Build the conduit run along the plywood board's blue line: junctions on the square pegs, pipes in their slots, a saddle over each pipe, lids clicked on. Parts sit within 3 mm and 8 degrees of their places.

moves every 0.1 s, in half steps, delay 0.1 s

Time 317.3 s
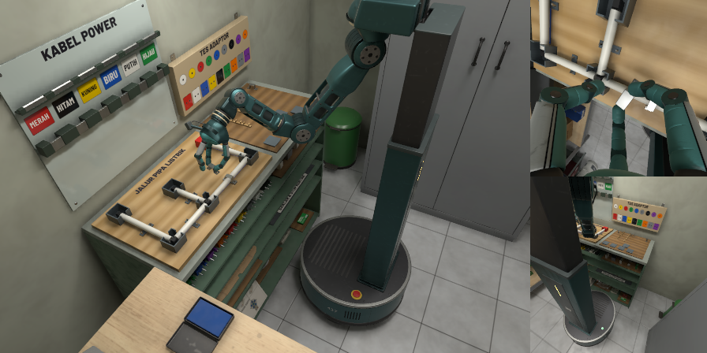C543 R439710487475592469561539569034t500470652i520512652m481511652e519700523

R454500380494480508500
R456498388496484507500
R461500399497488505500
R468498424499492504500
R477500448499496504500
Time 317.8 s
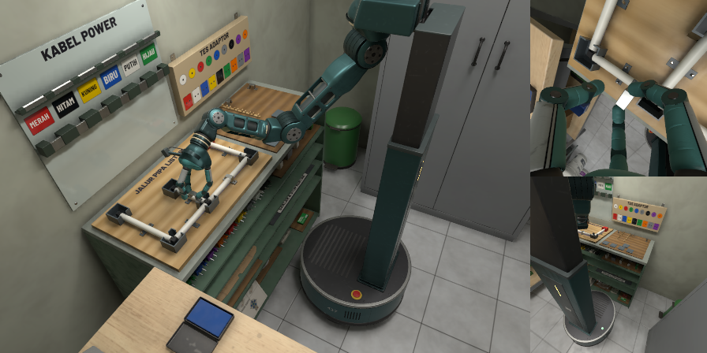C543 R428710455478590462546544577034t500470652i520512652m481511652e508688510

R487498475
hold
hold
hold
hold
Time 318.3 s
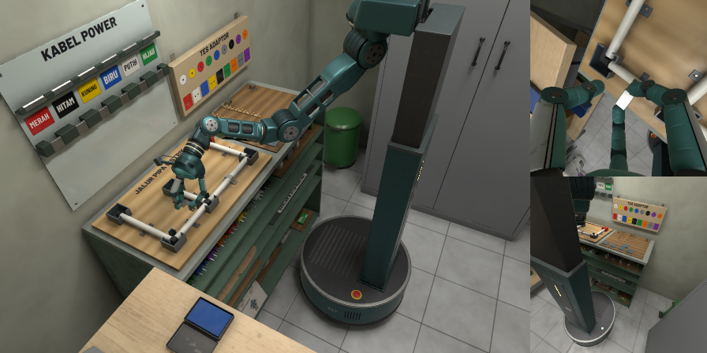C543 R425710448477589461544545578034t500470652i520512652m481511652e506684506

hold
R500506500
R500518500e500518500
R500534500e500536500
R500546500e500546500
R500546500e500544500
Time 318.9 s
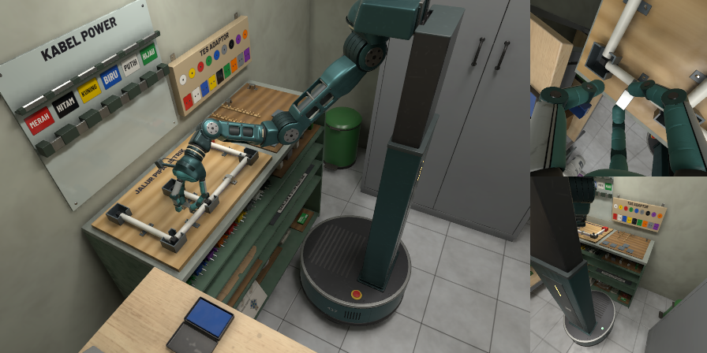C543 R425714448477589461544545578034t500470652i520512652m481511652e506688506

R500540500e500542500
R500526500e498532501
hold
hold
hold
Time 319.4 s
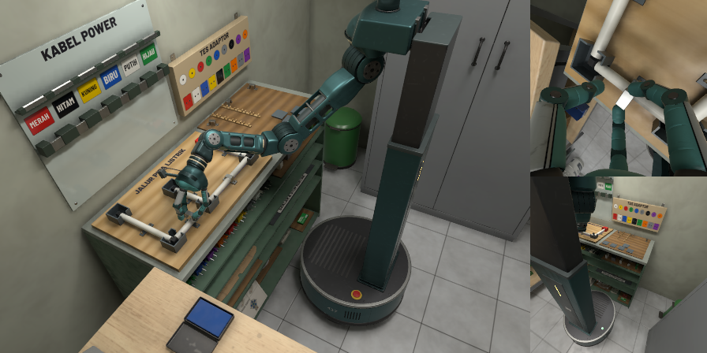C543 R425723448477589461544545578034t500470652i520512652m481511652e506697506

hold
hold
R501502502
R501506502
R500510500
R500512500
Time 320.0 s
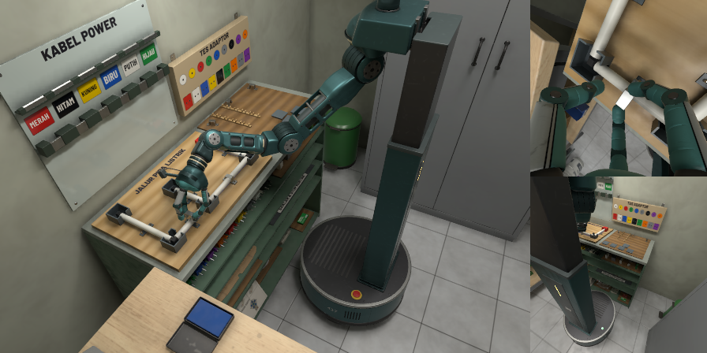C543 R425723448477589461544545578034t500470652i520512652m481511652e506697506

R500512500
R500512500
R502512499
R502510499
R500510500
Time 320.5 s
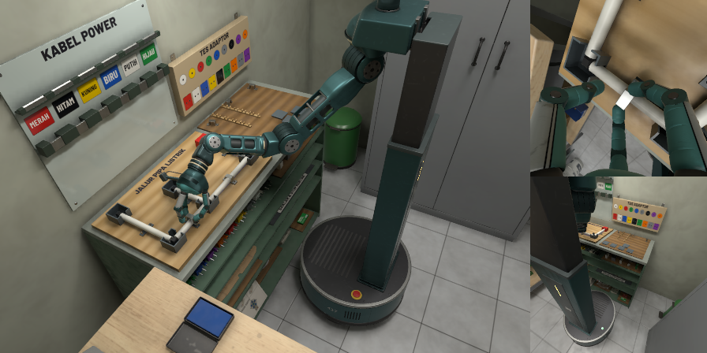C543 R425727448477589461544545578034t500470652i520512652m481511652e506698507

R500510500
R500512500
R500512500
hold
R501502502
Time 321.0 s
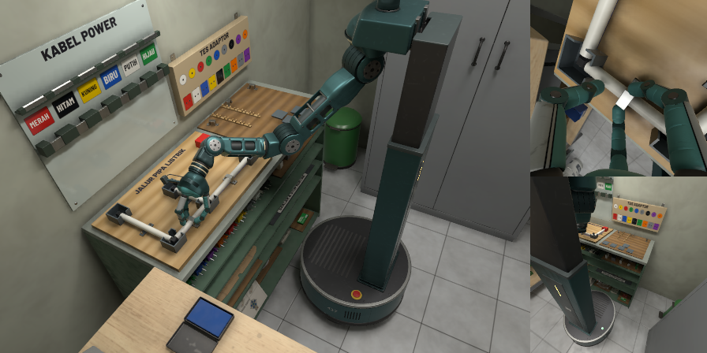C543 R425729448477589461544545578034t500470652i520512652m481511652e507698507

hold
hold
R500502500i493496497m506496497
Ri497498499m503498499
Ri501500500m499500500
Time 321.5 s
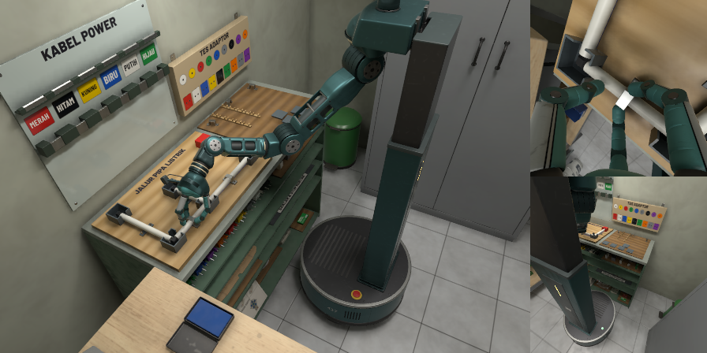C543 R425729448477589461544545578034t500470652i520512652m480511652e507699507

Rt500499500
R500500500t500499500
R500494500t500501500
R500478500t500502500
R500458506
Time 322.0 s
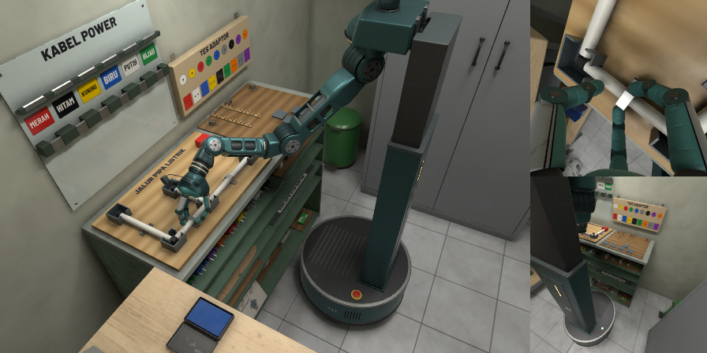C543 R425729448477589461544545578036t500470652i522512652m479512652e507699507

R503442534500502500500
R509438568501506502500
R514452602501514504500
R519468621501518504500
R520484631502524506500
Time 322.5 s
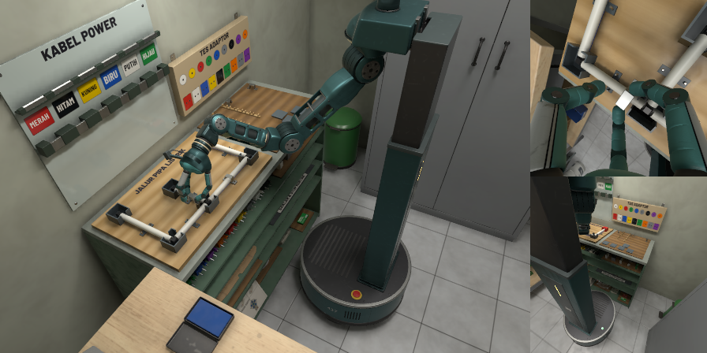C543 R427715465472589463548546575035t500471652i522512652m479512652e508701512

R521492633500528508500
R520498631500528508500
R519500634498528509500
R519502636498528509500
R521502633496526509500
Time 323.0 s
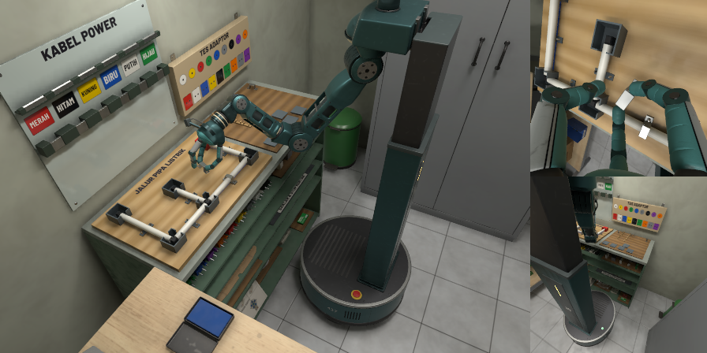C543 R432713500457586471561551560035t500471652i522512652m479512652e518713527

R520500631497526511500
R518500632495526512500i499499499
R519500634495526512500m501499499
R519500634495526512500
R520500631493526512500
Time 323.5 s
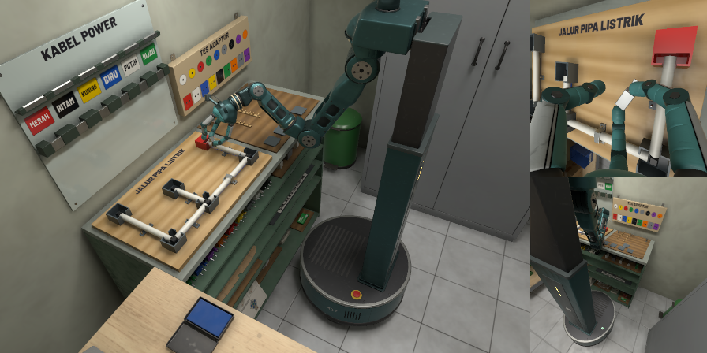C543 R436713536442579479568560542035t500471652i521512651m479512652e530719540

R520502631491526513500
R518502632491524513500
R518500632491524513500
R518500632492522515500
R518500632490522515500
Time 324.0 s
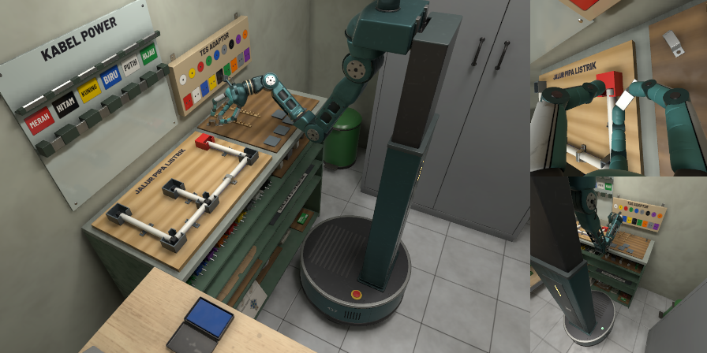C543 R441713572430570487567571521035t500471652i521512651m479512651e538721550

R519500634490522515500
R519502634489522513500
R518502632489520513500
R519506630489516513500i499499500m501499500
R517512622493512510500
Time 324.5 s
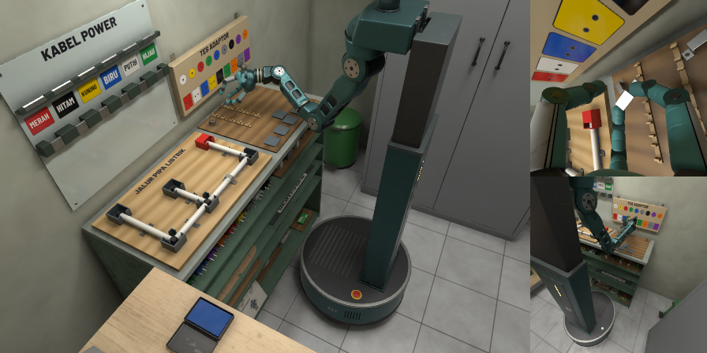C543 R445713608419559494559581501035t500471652i521512651m479512651e541718562

R515520608496508507500
R511528576
R506532544500504500500
R502522516
R501508504
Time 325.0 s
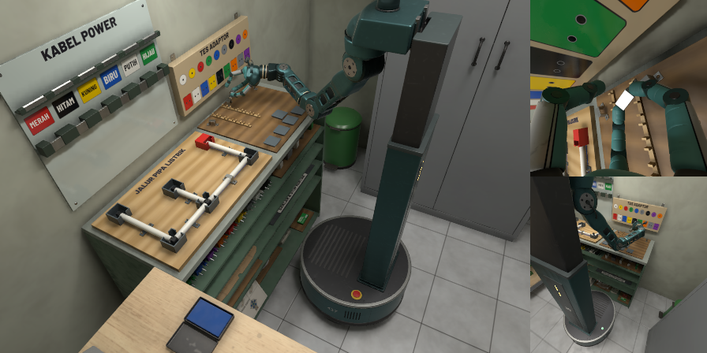C543 R448719629416555497555583495035t500471652i522512652m479512652e541711574

R500500500500500500500
hold
Ri498499500
Rm502499500
R499500498
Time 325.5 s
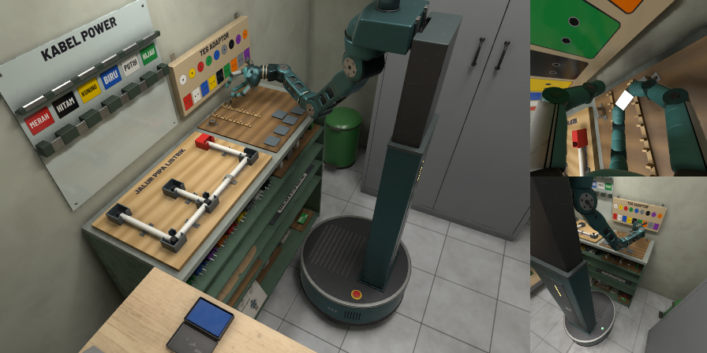C543 R448720629416555497555584495035t500471652i521512652m479512652e541711574

hold
hold
Ri498499499
Rm502499499
Rt500505502
hold
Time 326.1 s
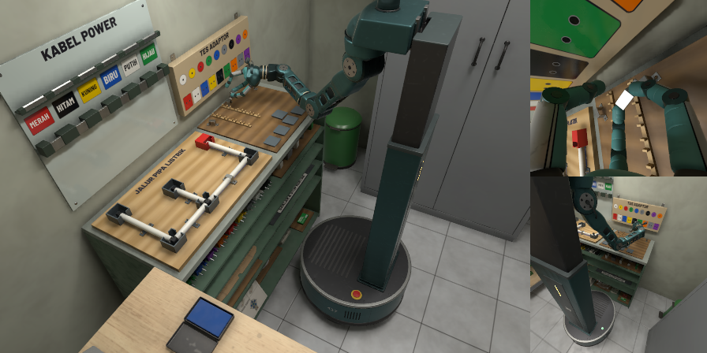C543 R448720629416555497555584495035t500471652i521512652m479512652e541711574

Rt500505502
Rt500507500
Rt500508499
Rt500509498
Rt500508498
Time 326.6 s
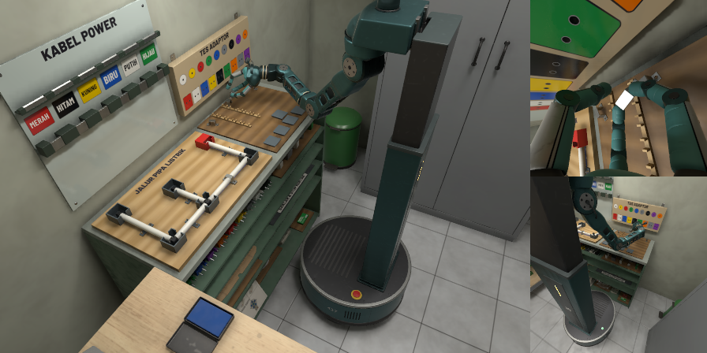C543 R448720629416555497555584495028t500481654i521512652m480512652e541711574

hold
hold
hold
R497510503
R491522505500498500500
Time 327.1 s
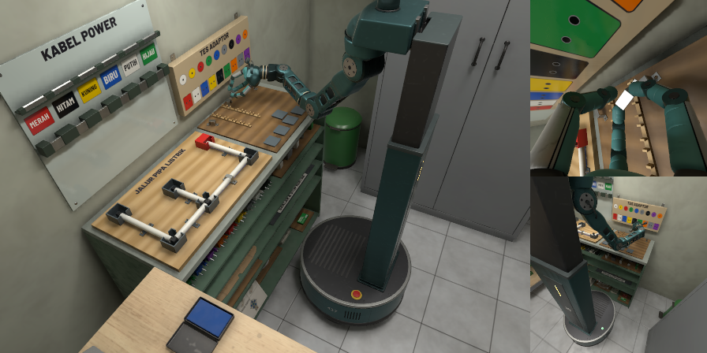C543 R448720629416555497555584495023t500489652i521512652m480512652e541711574

R480526512
R472528518500496500500
R476532517
R484536511
R493532504500500500500
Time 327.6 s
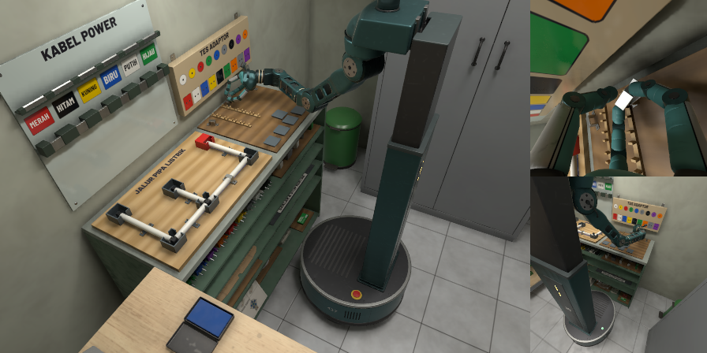C543 R443728632416555495555584497023t500489652i521512652m480512652e537706579

R498526501
R500514500
hold
hold
hold
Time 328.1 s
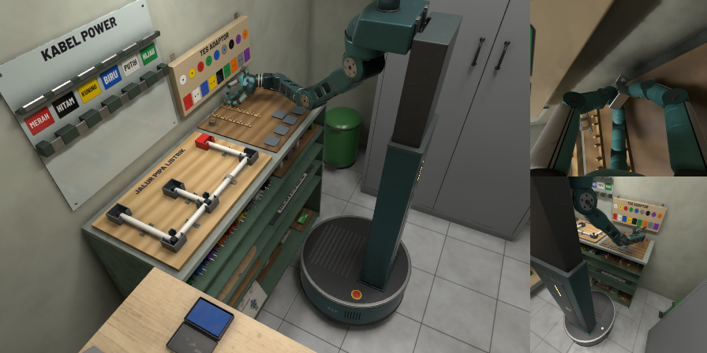C543 R443732633416555495555584497022t500489652i521512652m480512652e536704580

Rt500504499i505503499m495503499
Ri504502499m496502499
Ri505503499m496502499
Ri503502501m497502501
Ri501501501m498501501
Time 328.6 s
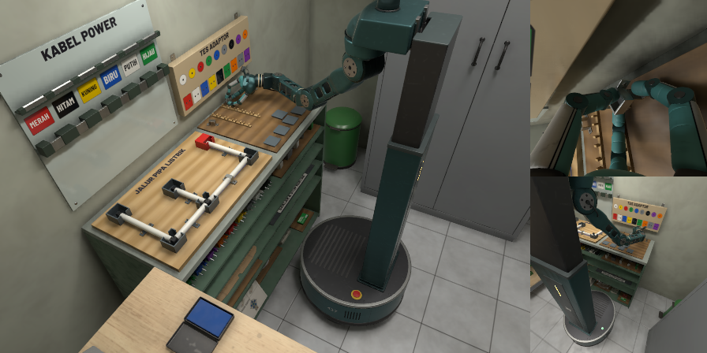C543 R442732633416555495555584497026t500493651i525514651m476514651e536704580

Ri500500501
Rm500500501
hold
Ri500500501
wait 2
R504498499502500499500
R506494498506500500500
R508492498506500500500
R508492498506502500500
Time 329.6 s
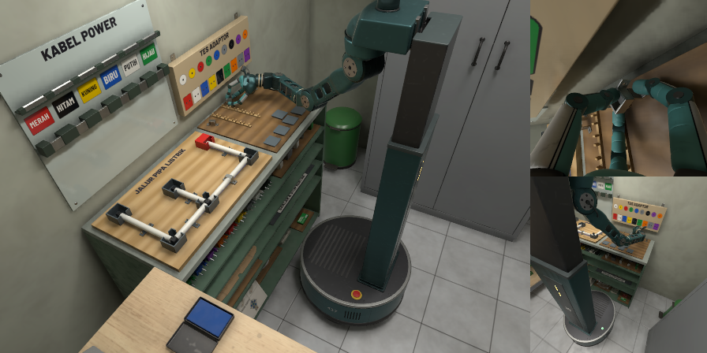C543 R443731633416555496555584498027t500493651i526515653m475515652e536705579

R508494498
R506494498
hold
hold
hold
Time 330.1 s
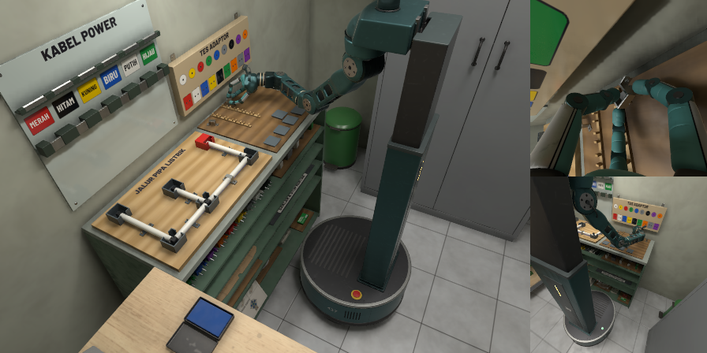C543 R445730632416555498555584500027t500493651i526515653m475515652e538707578

Ri496498501m504498501
Ri493496498m506496498
Ri493496498m507496498
Ri492496497m507496497
Ri493496497m506496498
Ri493496497m506496498
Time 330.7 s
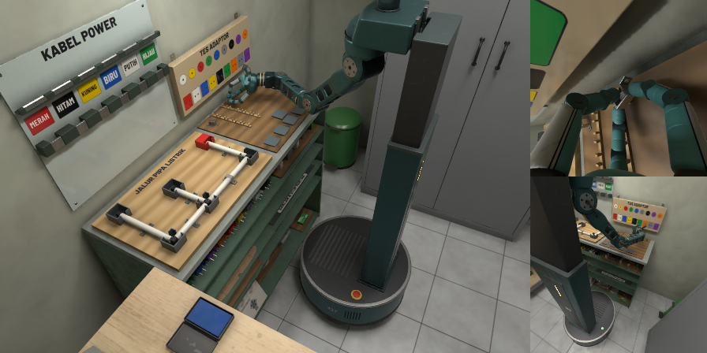C543 R445730632416555498555584500019t500493651i521512652m480512651e538707578

hold
hold
hold
R504492499
R507484496
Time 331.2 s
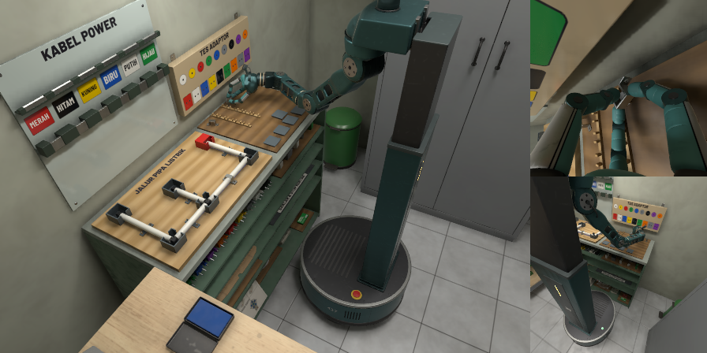C543 R445730632416555498555584500019t500493651i520512652m480512652e538707578

R516478491
R525476487
R532482481
R534490480
R530496481
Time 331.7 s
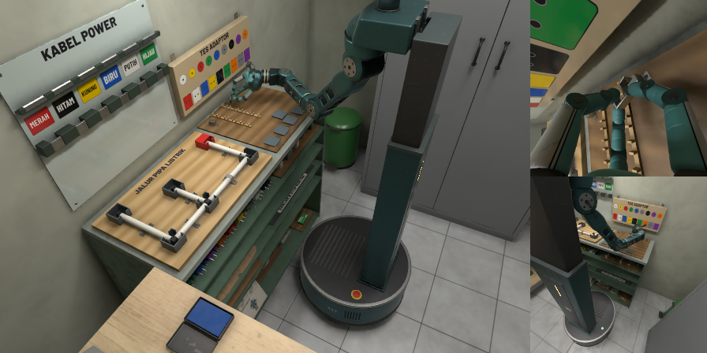C543 R451725629416555498555584500019t500493651i520512652m480512652e542712574

R522498488
R511500495
hold
hold
hold
R510490499502498493500
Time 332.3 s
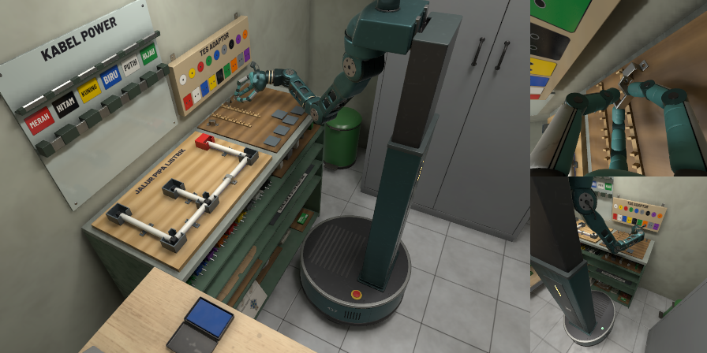C543 R455725627416555498555584500019t500493651i520512652m480512652e545715571

R523482500505496482500
R532482504507496465500
R537486504509496452500
R541490505512494439500
R545494504512492430500
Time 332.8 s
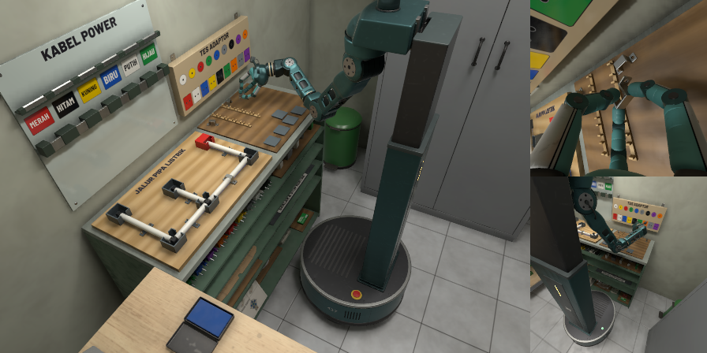C543 R461722627431572499572569506019t500493651i520512652m480512652e544713574

R549496505511490426500
R550500507508490425500
R550504507506488426500
R547510506507488428500
R540518503504490432500
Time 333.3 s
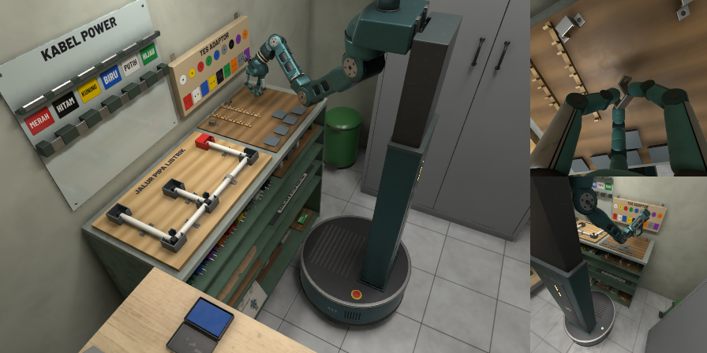C543 R476722629489599504598510518019t500493651i520512652m480512652e532699583

R532526502502492441500
R521532502503494460500
R513532501502496477500
R506520500501498489500
hold
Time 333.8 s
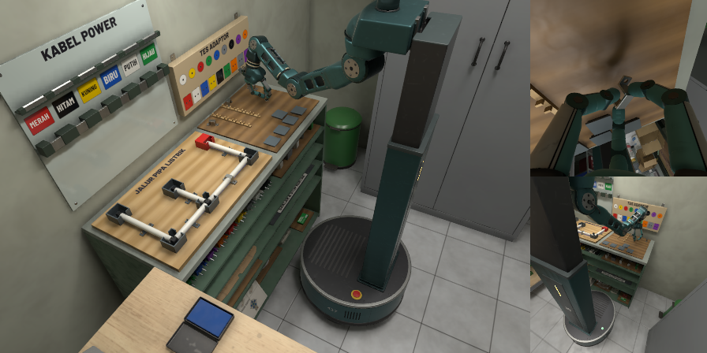C543 R485729630533594507591466524019t500493651i520512652m480512652e522692583

R500502500500500500500
hold
hold
hold
R498504501499500498500
R498508501
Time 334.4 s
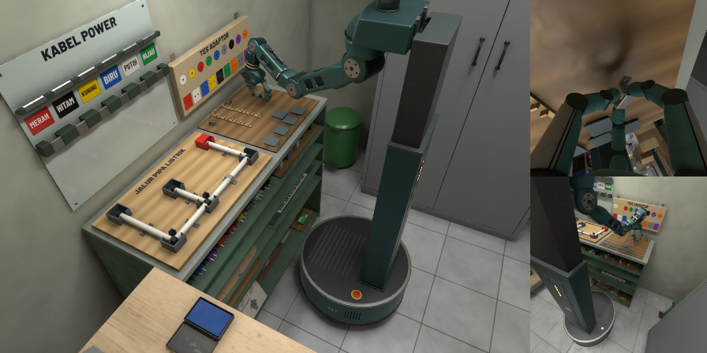C543 R485730630535593507590464524019t500493651i520512652m480512652e522691583

R498512501499500496500
R500512500
R500512500499500498500
R500512500
R500512500
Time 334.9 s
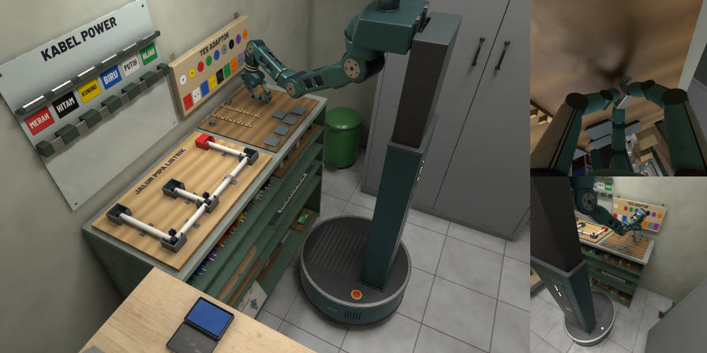C543 R485733630537593507589462525019t500493651i520512652m480512652e521691583

R500510500
R500510500
hold
hold
hold
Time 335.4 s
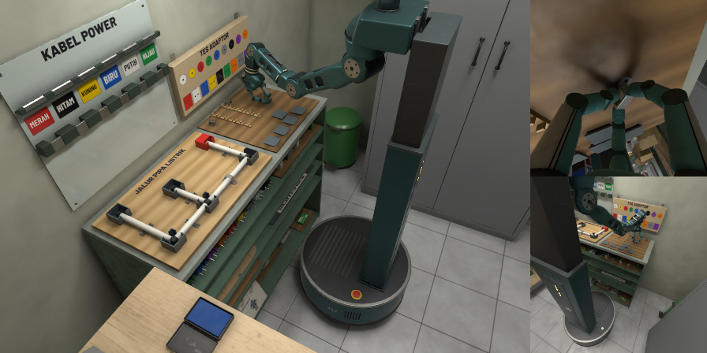C543 R485735630537592507589462525019t500493651i520511651m480512652e521691583

Ri504502499m496502499
hold
hold
Ri504503500m496503500
Ri503502501m498501501
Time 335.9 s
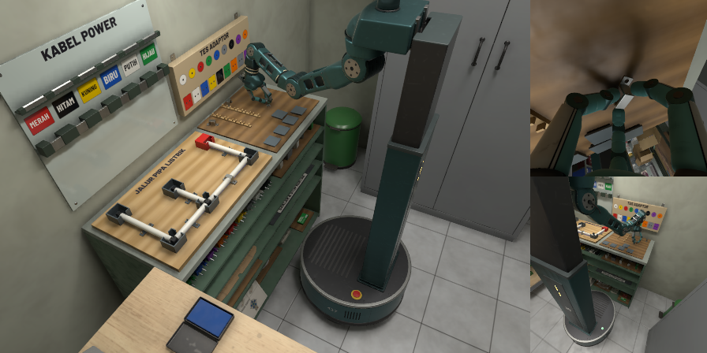C543 R485735630537593507589462525024t500493651i523513650m476514651e521691583

Ri501501501
Ri500500501m500500501
Ri500500501
Ri500500501
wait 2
R495498497
R488498495
R482492495
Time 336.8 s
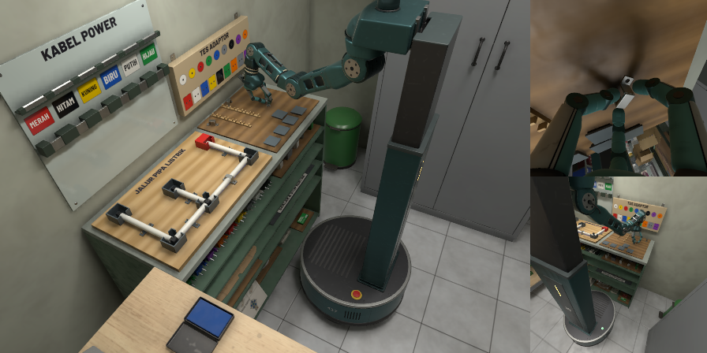C543 R484735630537593507589462525027t500493651i526515652m475515652e521691583

R482484495
R489476497
R498472499
R500474500
R500480500
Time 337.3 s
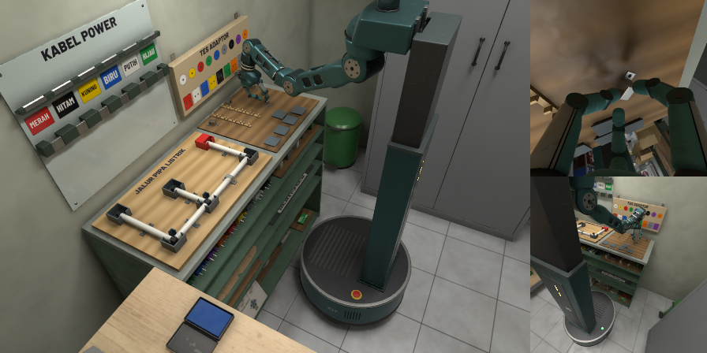C543 R481730629537593507589462525027t500493651i526515652m475515652e519688583

R501488502
hold
hold
hold
R502490499496500509500t500481501i496498500m503498500
R502484499493500521500t500477501i501500500m499500500
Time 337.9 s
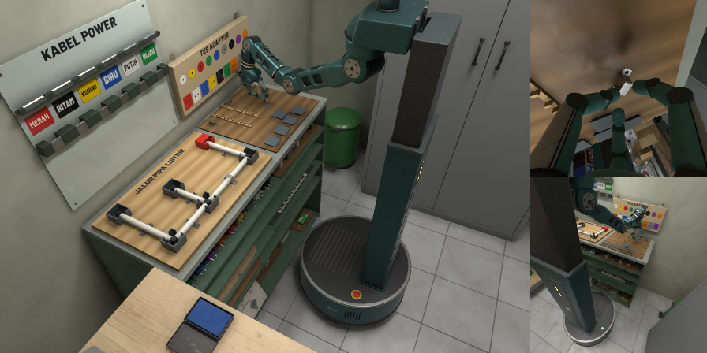C543 R481728629537593507589462525027t500493651i526515652m475515652e518687583

R504480501491500534500
R507478502488498547500t500492500
R511474503485498558500
R516476504484498563500
R520482505484498561500
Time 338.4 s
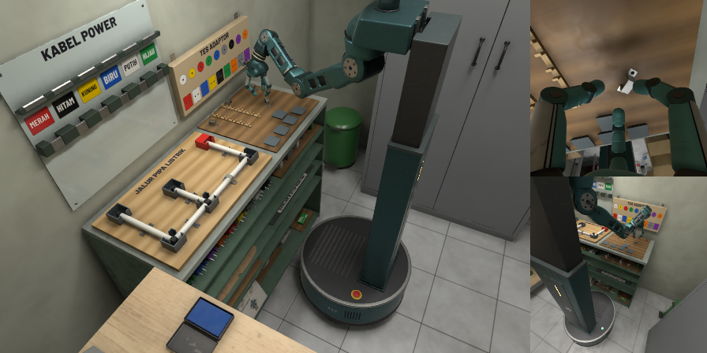C543 R481722629503600498596497528044t500470652i526515652m474515652e530694586

R520492505486498554500
R518502503490500540500
R513510503493500527500
R504510501496500514500
R500504500
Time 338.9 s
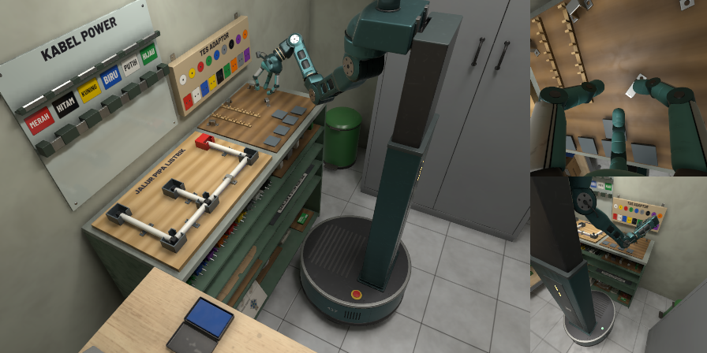C543 R485721630462592488588540527044t500470652i526515652m474515652e545703586

hold
R500500500500500500500
R500502500
R502514499
R502528499502498499500
R502540499
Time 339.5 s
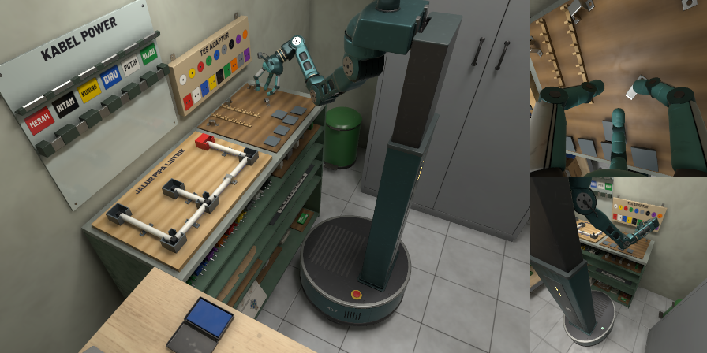C543 R485722630460591487587542526044t500470652i526515652m474515652e546704586

R500544500
R500540500
R500530500
hold
R500504500
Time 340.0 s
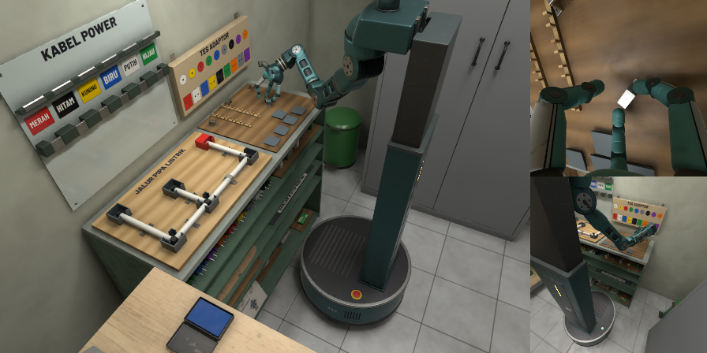C543 R485732630460591487587542527044t500470652i526515652m474515652e547706583

hold
hold
Ri496498501m504498501
Ri493496498m507496499
Ri492495498m507496498
Ri492495497m508495497
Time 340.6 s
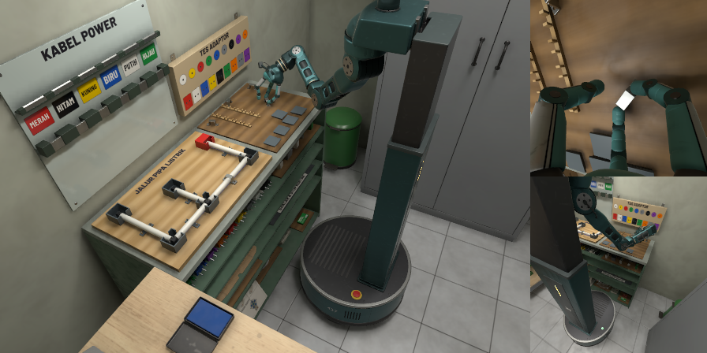C543 R485733630460591487587542527037t500470652i522513652m478513652e547707583

Ri493496498m508496498
Ri493496498
hold
Ri492496497m507496497
hold
hold
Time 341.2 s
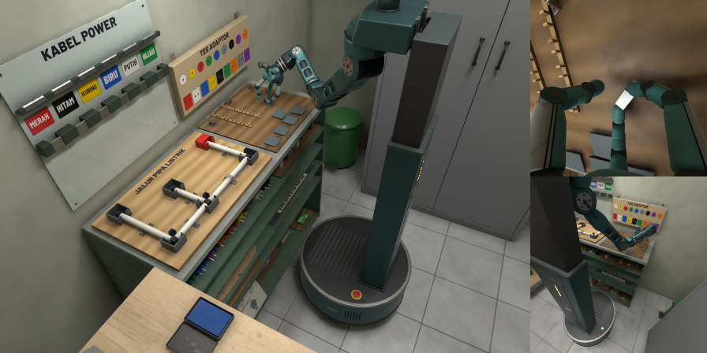C543 R485733630460591487587542527034t500470652i520511652m480512652e547707583

R499480498
R498458492
R489440468500498500500
R478434437500496500500
R468444407500492500500
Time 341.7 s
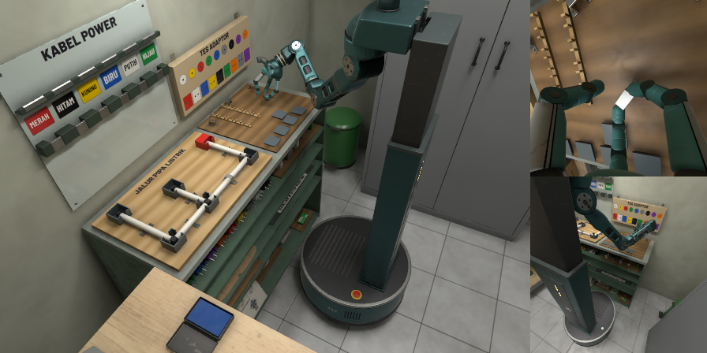C543 R484723626460591487586542528034t500470652i520511652m480511652e546706583

R463460388500488500500
R460476378499484498500
R457484377499482498500
R457490377499482498500
R457494375498482499500
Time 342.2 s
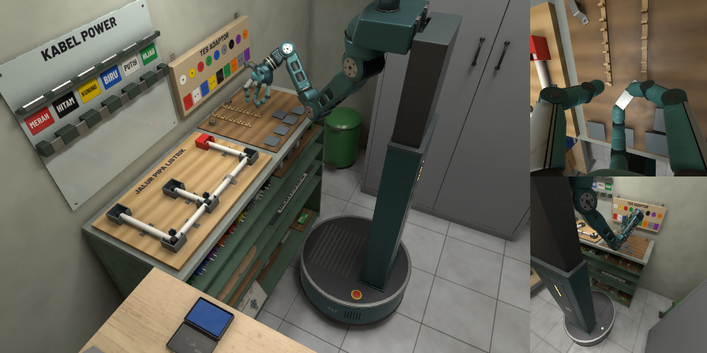C543 R474715595463591484583541539034t500470652i520511652m480511652e540712572

R457498375498482501500
R457500377498482501500
R457500375498482501500
R457500375498484501500
R457498375498484501500
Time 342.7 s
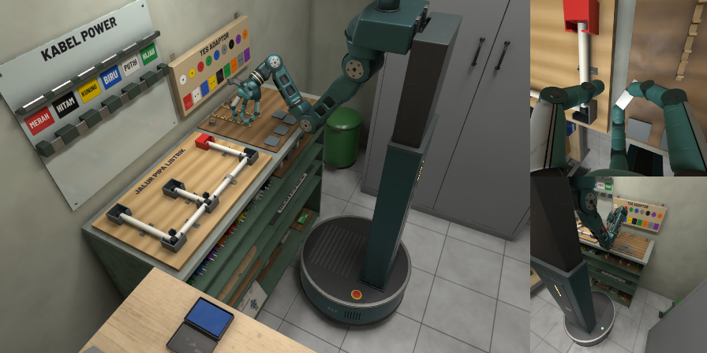C543 R462714561467591477575540552034t500470652i520511652m480511652e533716558

R459498376498482501500
R459500376498482501500
R457500377499484502500
R457500375499484502500
R457498375499482502500
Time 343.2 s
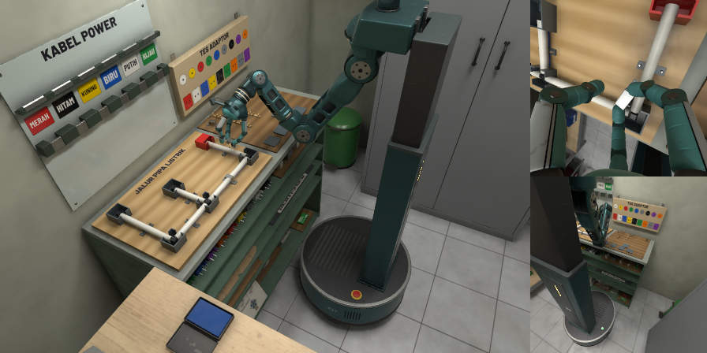C543 R451714528470591472566541562034t500470652i520511652m480511652e526716544

R457498377499482502500
R457498377499484502500
R457498377497484503500
R457500375497484503500
R457500377497484503500
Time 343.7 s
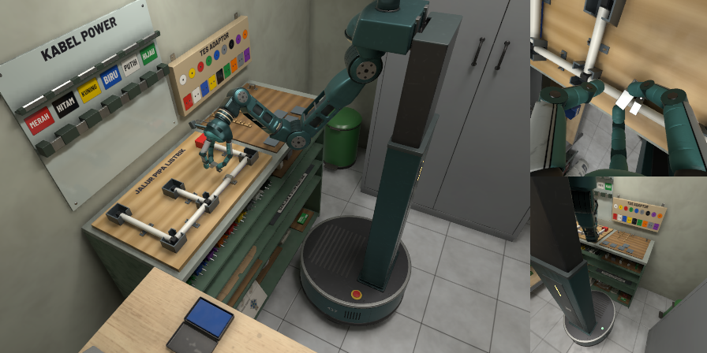C543 R440714494474591466555542572034t500470652i520511652m480511652e517712529

R457500377497484503500
R455500377497486503500
R456504379499488502500
R461512388499492502500
R465522404499496502500
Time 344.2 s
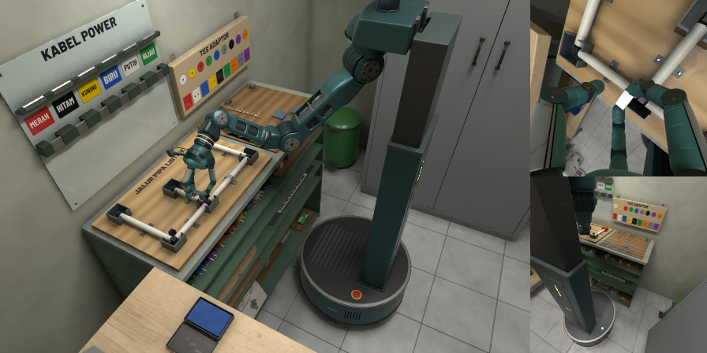C543 R429715461478590462545544578034t500470652i520511652m480511652e508702514

R476532436499498502500
R486534466
R493522491
R496506501
hold
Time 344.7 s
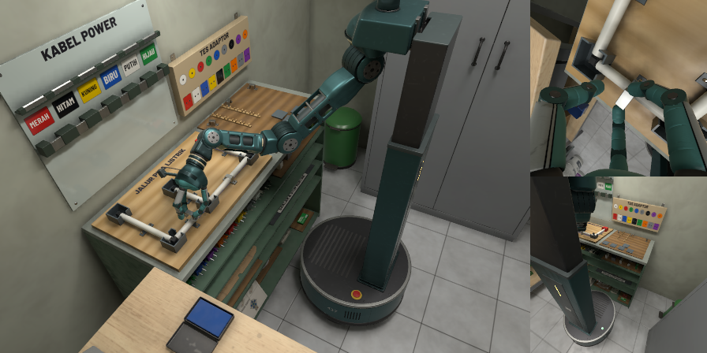C543 R425722448478589461543545578034t500470652i520511652m480511652e505696506

hold
R500502500
R500506500
R498508501498500501500
R498510501
R500512500
